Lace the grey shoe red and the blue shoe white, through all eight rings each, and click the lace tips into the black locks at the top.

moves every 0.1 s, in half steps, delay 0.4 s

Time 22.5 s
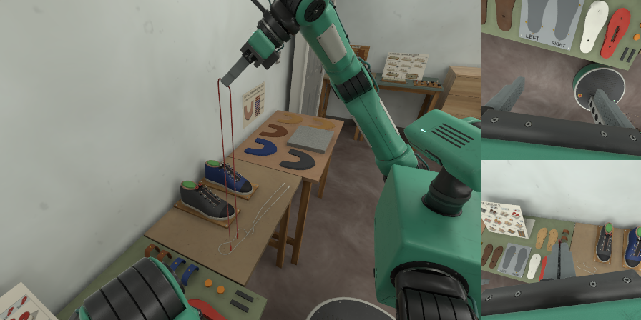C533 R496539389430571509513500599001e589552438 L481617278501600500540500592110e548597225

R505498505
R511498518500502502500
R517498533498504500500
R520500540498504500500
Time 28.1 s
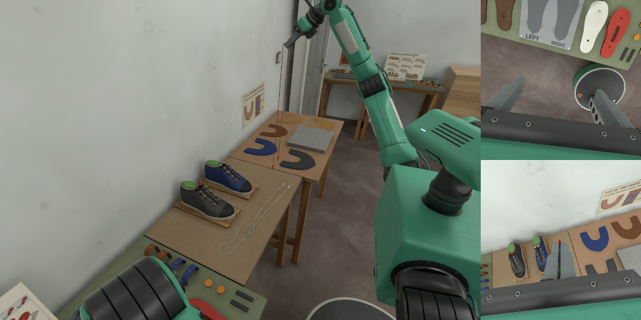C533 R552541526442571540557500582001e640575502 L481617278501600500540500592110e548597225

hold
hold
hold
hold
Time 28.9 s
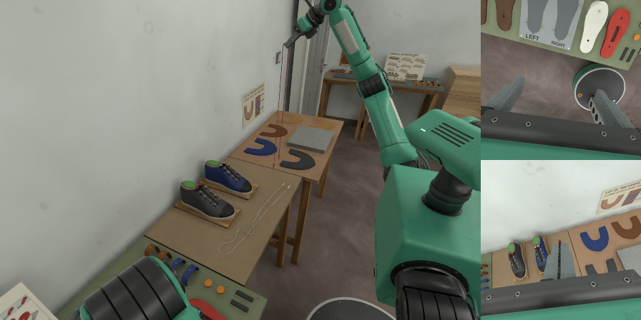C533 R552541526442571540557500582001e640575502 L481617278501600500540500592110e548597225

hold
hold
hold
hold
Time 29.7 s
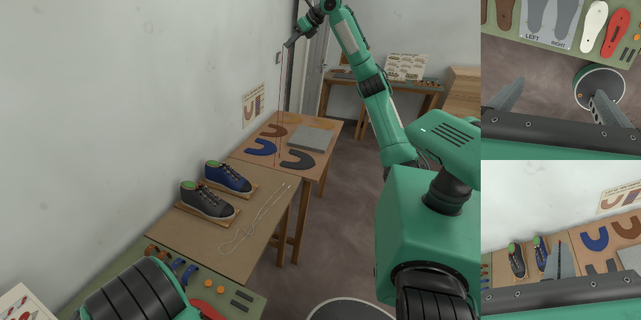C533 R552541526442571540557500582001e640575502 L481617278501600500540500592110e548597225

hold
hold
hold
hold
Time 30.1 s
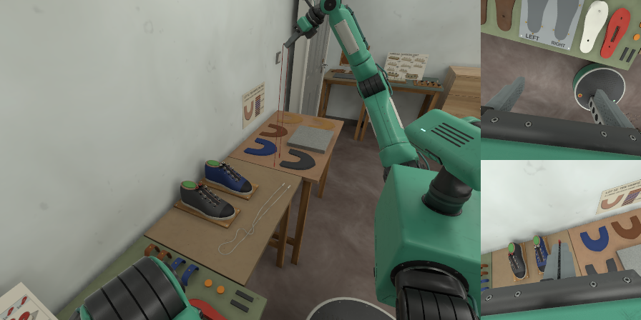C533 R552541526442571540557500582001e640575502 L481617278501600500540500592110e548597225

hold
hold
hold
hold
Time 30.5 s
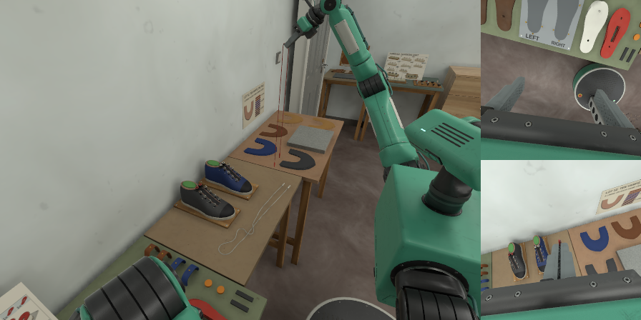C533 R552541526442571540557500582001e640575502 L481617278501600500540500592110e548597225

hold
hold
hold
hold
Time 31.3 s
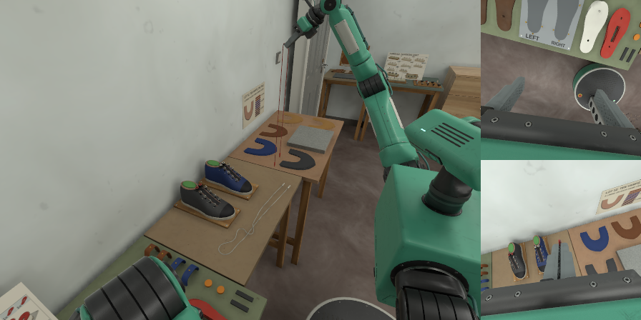C533 R552541526442571540557500582001e640575502 L481617278501600500540500592110e548597225

R500560492e522534523
R495570481497498497500e522534521
R483578459496496493500e509532518
R472582437494494491500e495526514
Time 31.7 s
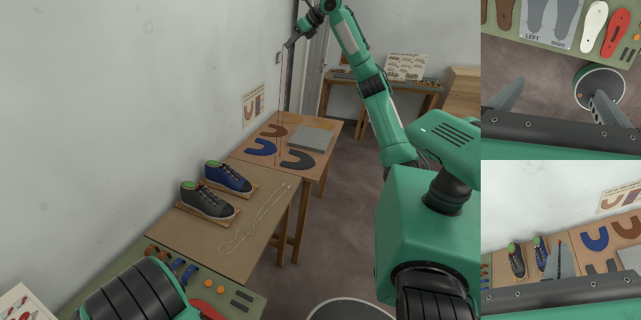C533 R551544526442571540557500582001e641578504 L481617278501600500540500592110e548597225

R467584426493494489500e488520509
R466584424493494489500e484516508
R469582425493494489500e479514505
R469584425491494490500e474512504
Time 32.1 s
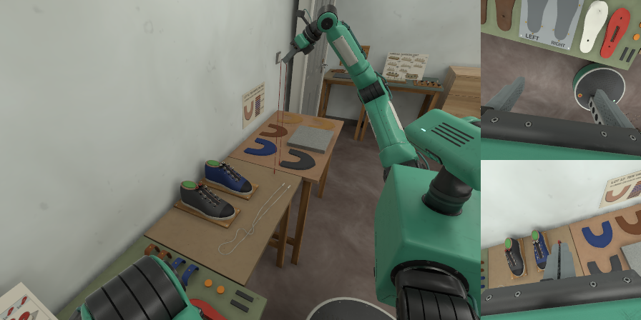C533 R549560519444574538556500583001e644585508 L481617278501600500540500592110e548597225

R469582425491494490500e472510503
R469582425493492487500e467506500
R469584425493492487500e463508499
R471584425493494489500e460508498
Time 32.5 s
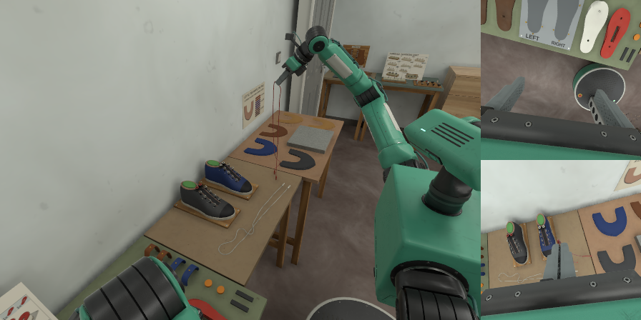C533 R541578503448579532552499585001e640588510 L481617278501600500540500592110e548597225

R473584424493494489500e458508496
R477582423493492489500e453508495
R476584421493492489500e449508492
R476584421493492489500e446508491
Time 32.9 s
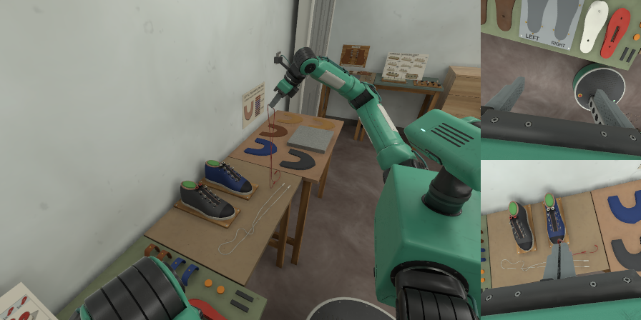C533 R534597487454585526548499588001e633590509 L481617278501600500540500592110e548597225

R477584423495492489500e441510488
R479584423495492487500e438510485
R479582423493492487500e435512481
R479582423493492489500e433514480
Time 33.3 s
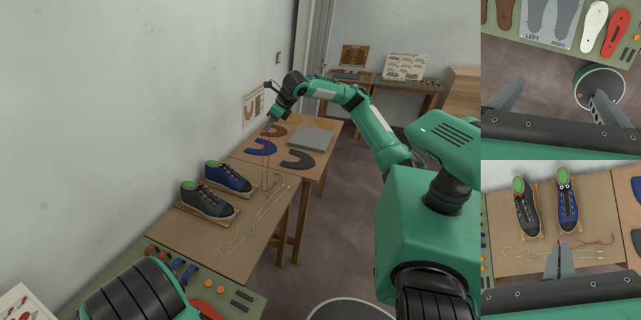C533 R528615470460590520543499590001e623591508 L481617278501600500540500592110e548597225

R479582423495492489500
R477580425495492489500
R478578429496494491500
R479574433494496491500
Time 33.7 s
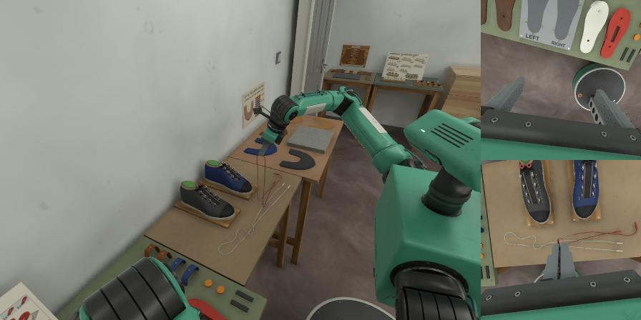C533 R522634453468594514538499592001e609593504 L481617278501600500540500592110e548597225

R482570435494498491500e437522464
R483566438496498491500
R483562442496498491500
R482562445496498493500
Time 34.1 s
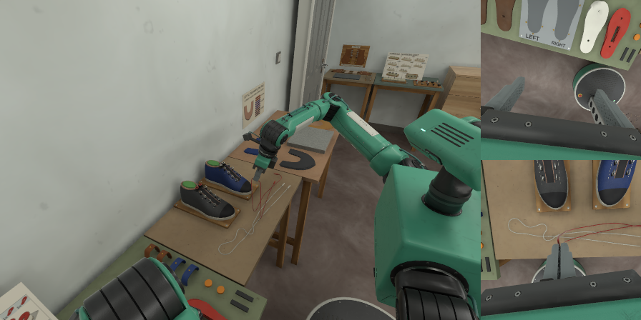C533 R517651437475596510534499594001e593599497 L481617278501600500540500592110e548597225

R483560447496500493500
R484558446496500493500
R484554446496500493500e452524456
R484556446498500492500e451528452
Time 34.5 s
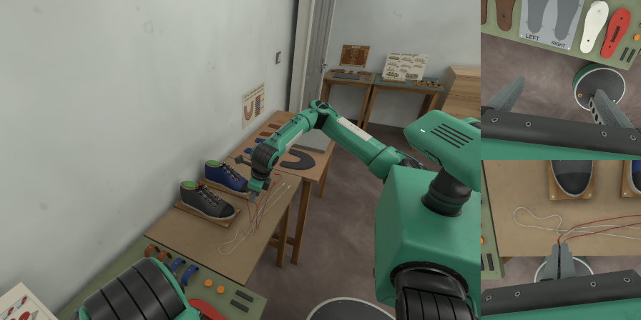C533 R513666423482598506532500595001e581604489 L481617278501600500540500592110e548597225

R485556448498500492500e453538454
R483558449496502493500e458540455
R483556449496502493500
R485556448496500493500
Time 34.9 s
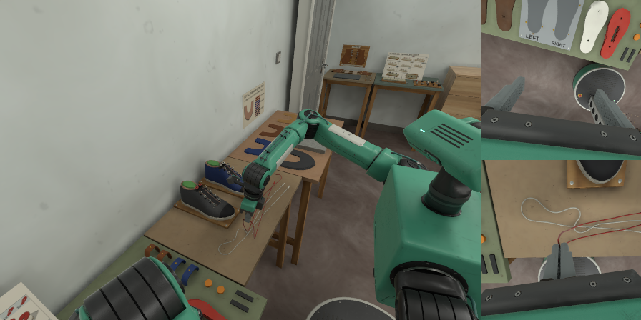C533 R508679411488599504532500595001e570610480 L481617278501600500540500592110e548597225

R485556448496500493500
R483552451497500495500
R488542460499500496500
R493530471499500496500
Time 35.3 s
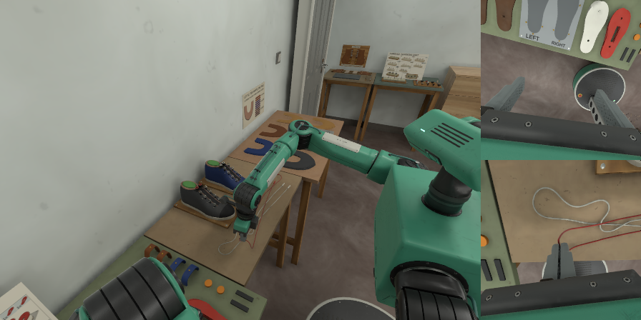C533 R504692400495600502533500594001e562619470 L481617278501600500540500592110e548597225

R497514486
hold
R502498501
hold
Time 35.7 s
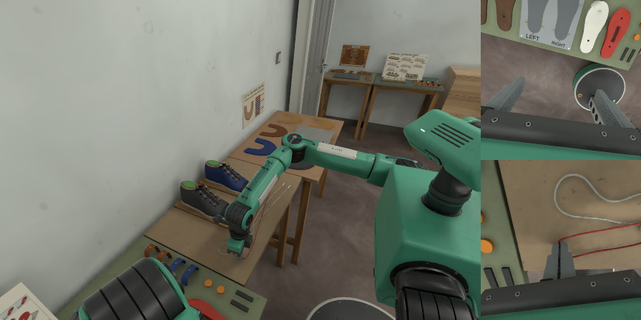C533 R501703390500600501533500594001e556627461 L481617278501600500540500592110e548597225

hold
hold
hold
R500496502
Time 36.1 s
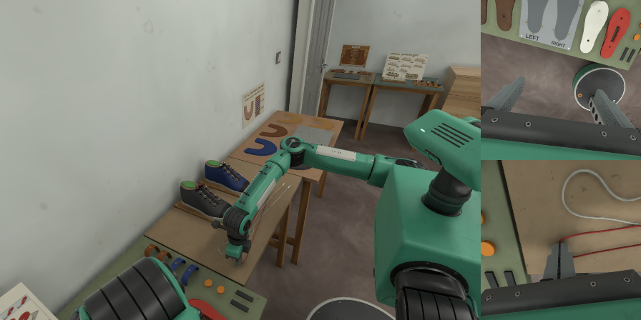C533 R501704389500600500533500594001e556627460 L481617278501600500540500592110e548597225

hold
hold
hold
R502498501500500500512
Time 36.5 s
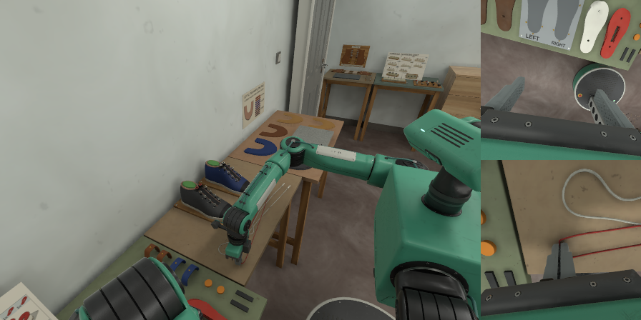C533 R501704389500600500533500594001e556627460 L481617278501600500540500592110e548597225

hold
hold
hold
R504488501e499488496
R504468501
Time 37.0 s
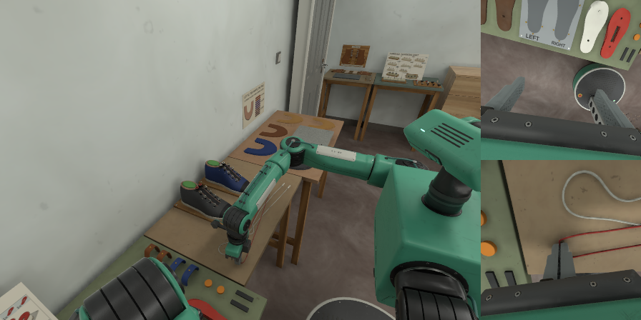C533 R500704389500600500533500594013e556627460 L481617278501600500540500592110e548597225

R508456515500492500500
R517458543500478500500
R531470575498462500500
R541486599498450500500e550494584
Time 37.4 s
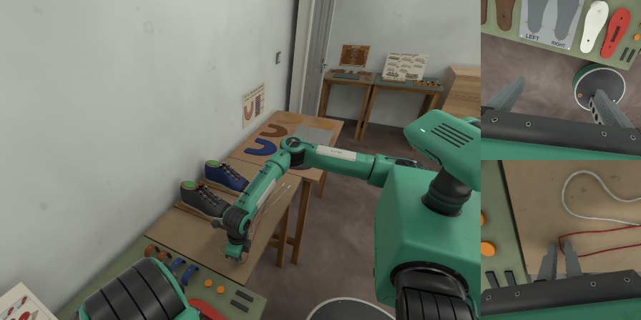C533 R501702389500600500533500594013e556624460 L481617278501600500540500592110e548597225

R545494614500442500500e562494592
R546494616502440501500e567498588
R545496614502440501500e572498583
R547496614500440500500e575502576
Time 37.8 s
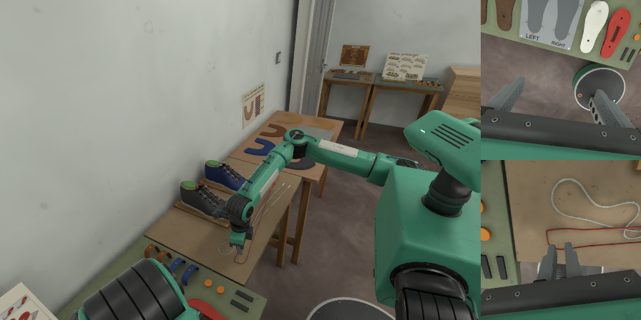C533 R505695400500600499513501599013e564621474 L481617278501600500540500592110e548597225

R548496616500440500500e580506573
R548496616500440500500e582504566
R548498616502440500500e582502558
R545496614502440500500e583504551
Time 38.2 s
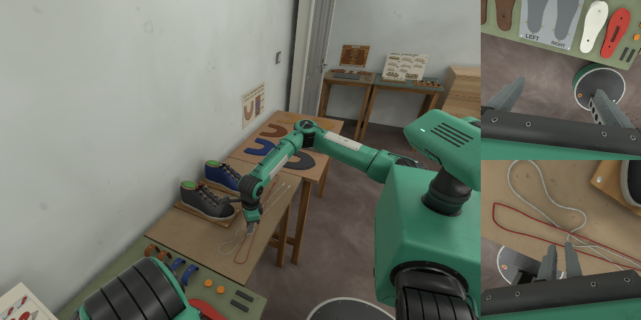C533 R514694425499600500468500595013e580621493 L481617278501600500540500592110e548597225

R545496614502440500500e586504547
R545496613500442502500e586504540
R544498611500442502500
R543500605502444500500
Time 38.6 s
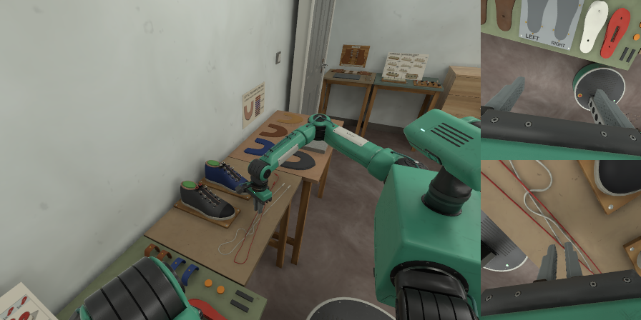C533 R524694450500600500430500572013e599621507 L481617278501600500540500592110e548597225

R540502601502446500500
R539504597500450500500e560506516
R538504594500452500500
R536504588502452501500
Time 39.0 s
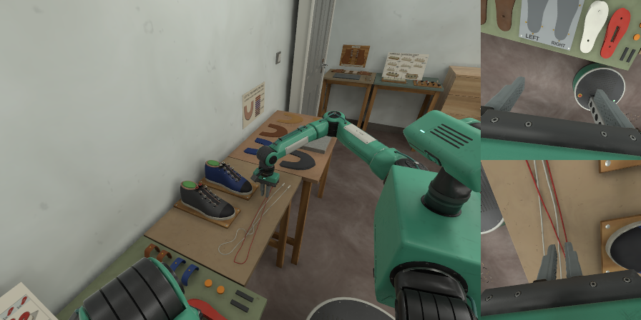C533 R534693474500600499406500535013e618623515 L481617278501600500540500592110e548597225

R536508586502454501500
R533508582500456502500
R533508581500458500500e534504504
R532508579502460500500e532498502
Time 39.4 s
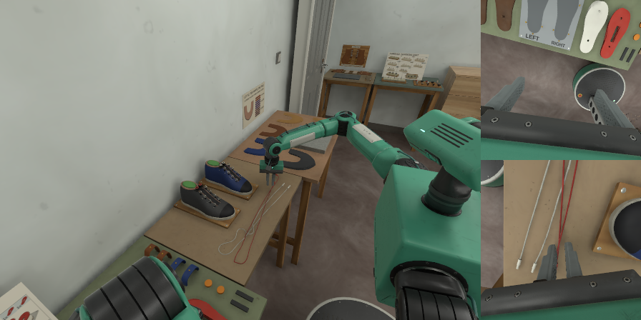C533 R542695495500600499400500499013e632625518 L481617278501600500540500592110e548597225

R527506565502464501500
R520504548502472501500
R514502532500484500500
R507500513500494500500
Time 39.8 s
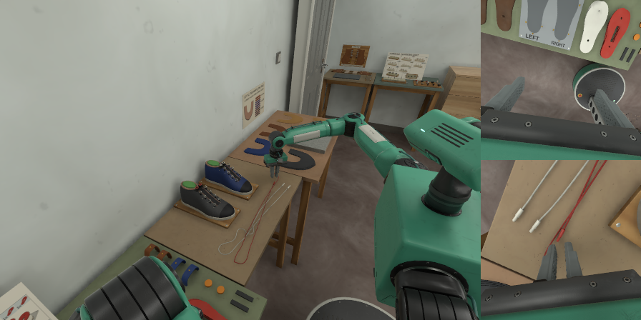C533 R549697513501600499406500467013e641626519 L481617278501600500540500592110e548597225

R502498501
hold
hold
hold
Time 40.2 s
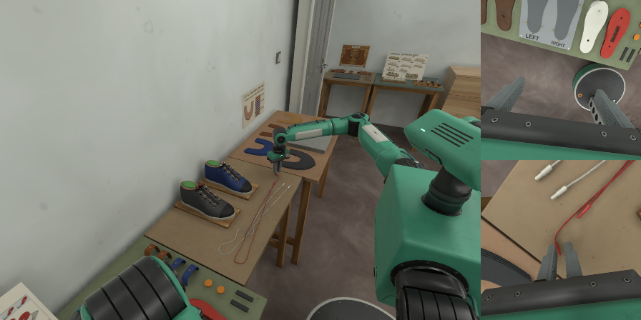C533 R552698522500600499413500451013e644627520 L481617278501600500540500592110e548597225

hold
R501498498
hold
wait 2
R508512500500492500500
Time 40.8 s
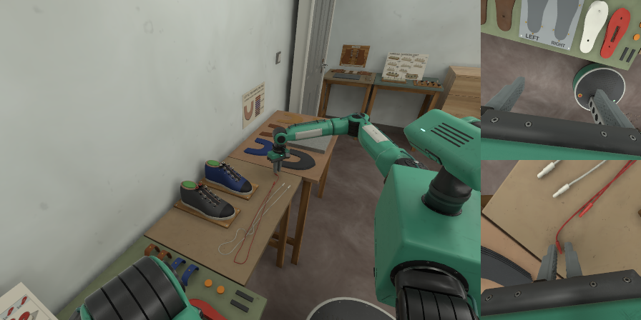C533 R552698522500600500413500451013e644627520 L481617278501600500540500592110e548597225

R512524499500484500500
R514528499500484500500
R510524500500488500500
R506522500
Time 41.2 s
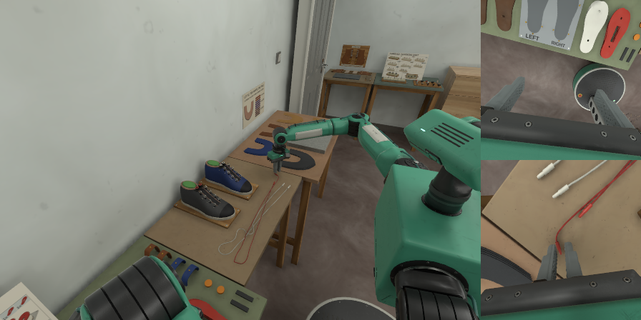C533 R553699522500600500414500449013e644627520 L481617278501600500540500592110e548597225

R502518500
R502510500
hold
hold
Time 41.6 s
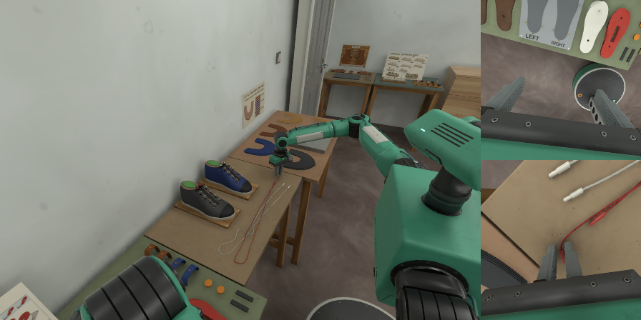C533 R555704522501600499419500441013e645629520 L481617278501600500540500592110e548597225

R502502500500500500487
hold
hold
hold
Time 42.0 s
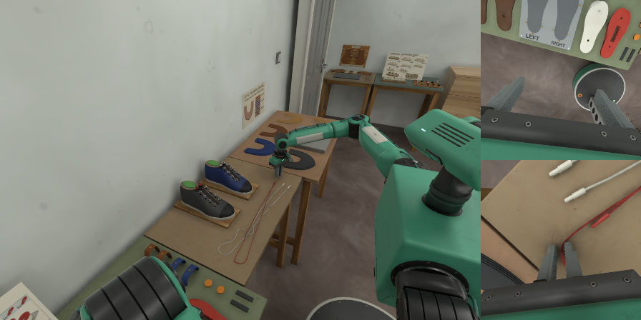C533 R555705522500600499419500441013e645630520 L481617278501600500540500592110e548597225

R502500501
R501484504
R494462501500502500500
R482444478500508500500
R473434449500516500500e475476498
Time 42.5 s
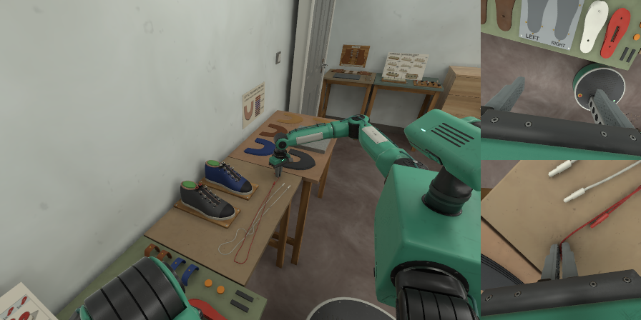C533 R554705522500600499419500441006e645630520 L481617278501600500540500592110e548597225

R465432424500522500500e464472497
R458434407500526500500e449472494
R456440400500528500500e442474492
R453444396498526500500e435476489
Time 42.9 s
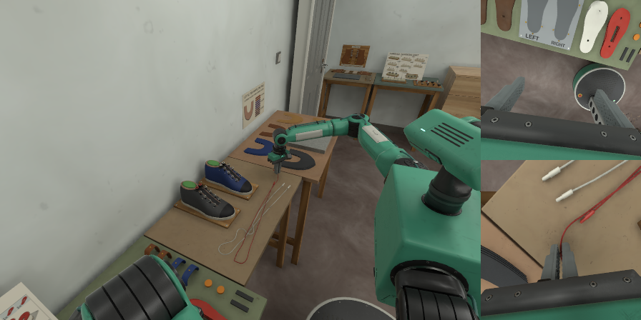C533 R551695517500600499415500447006e643626519 L481617279501600500540500592110e548597225

R453452394496526501500e428476485
R450460393497524503500e425478482
R448470389497522505500e427480479
R447476387495522505500e419482473
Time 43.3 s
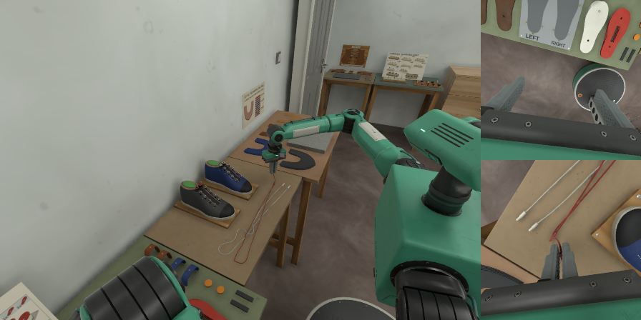C533 R541682496500600500407500464006e631621518 L481617278501600500540500592110e548597225

R446482390495522505500e418486469
R445486388496520507500e417484463
R445488388496520507500e418486459
R446486390496520507500e418488454
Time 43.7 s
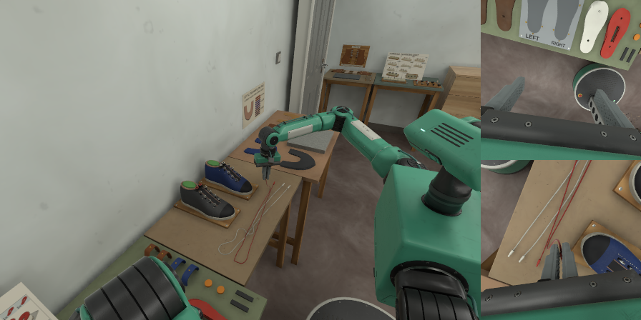C533 R529675473497600498402497481006e615616513 L481617278501600500540500592110e548597225

R446486392496520507500e417490449
R443486395494520510500e420490444
R431490406493522512500e426494442
R418494426490526517500e435502446
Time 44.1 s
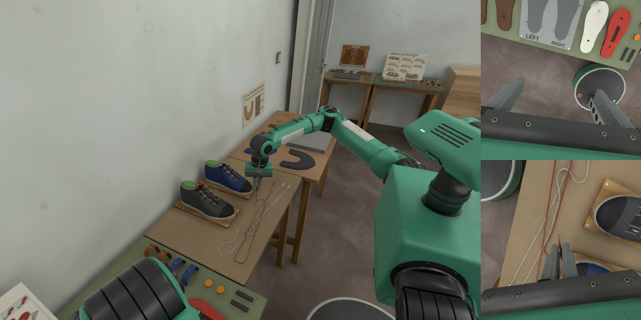C533 R517672449492600497400491497006e597612504 L481617278501600500540500592110e548597225

R409502473489526523500e462516470
R406510521489524530500e486528495
R418516551487522532500e505534513
R435520562489518532500e516538523
